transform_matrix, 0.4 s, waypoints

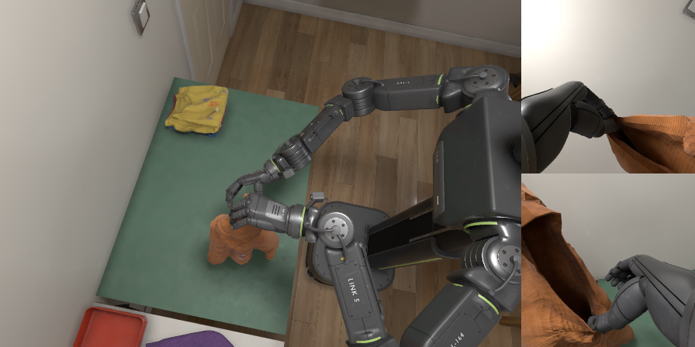R 602 146 315, 9 88 -47, 100 -8 4, 58, tips 12 3 104, 18 73 105, 3 73 105, -10 73 102, -23 75 92. L 601 213 512, 65 15 -74, -75 22 -62, 0, tips 13 -33 105, 17 -43 106, 4 -40 105, -11 -38 102, -23 -40 92. Base. Camera 565 366 1155, 1 -36 -93, -98 -19 7
right matrix: 0.002 0.996 0.089 0.602 0.471 -0.079 0.878 0.146 0.882 0.040 -0.470 0.315; gripper: 0.058; thumb: 0.012 0.003 0.104; index: 0.018 0.073 0.105; middle: 0.003 0.073 0.105; ring: -0.010 0.073 0.102; little: -0.023 0.075 0.092
left matrix: -0.071 -0.753 0.654 0.601 -0.964 0.221 0.150 0.213 -0.258 -0.620 -0.741 0.512; gripper: 0.000; thumb: 0.013 -0.033 0.105; index: 0.017 -0.043 0.106; middle: 0.004 -0.040 0.105; ring: -0.011 -0.038 0.102; little: -0.023 -0.040 0.092
base: 0.000 0.000 0.000

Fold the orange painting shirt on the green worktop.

right matrix: 0.001 0.996 0.089 0.602 0.471 -0.079 0.878 0.146 0.882 0.041 -0.470 0.315; gripper: 0.056; thumb: 0.012 0.005 0.104; index: 0.018 0.074 0.105; ring: -0.010 0.074 0.102; little: -0.023 0.074 0.092
left thumb: 0.016 -0.060 0.093; index: 0.016 -0.027 0.098; middle: 0.004 -0.034 0.101
